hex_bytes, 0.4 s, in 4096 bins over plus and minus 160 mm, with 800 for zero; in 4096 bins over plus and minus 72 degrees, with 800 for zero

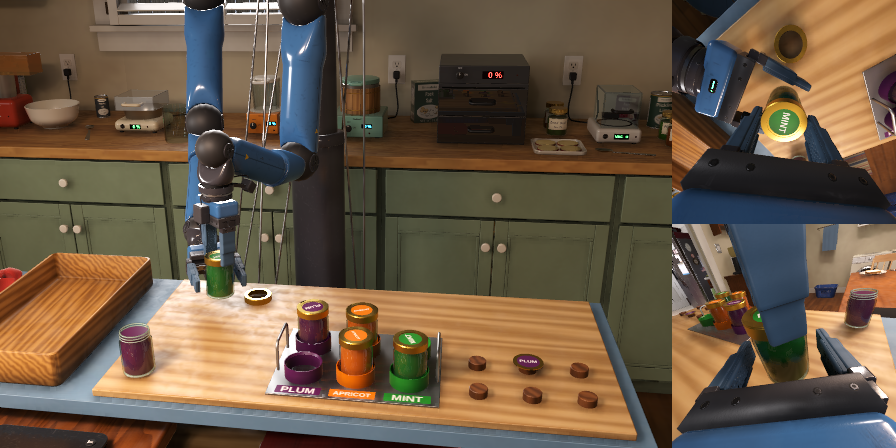R -253 638 1352, 34 14 -93, -93 -4 -35, 86. L -253 582 1359, -3 100 -5, 62 -2 -78, 59. Base. Camera 731, -1 36 93, 100 2 0

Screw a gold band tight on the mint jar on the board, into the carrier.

8027F37FC8008008009A07FE7F48057F88058BA77F800800800
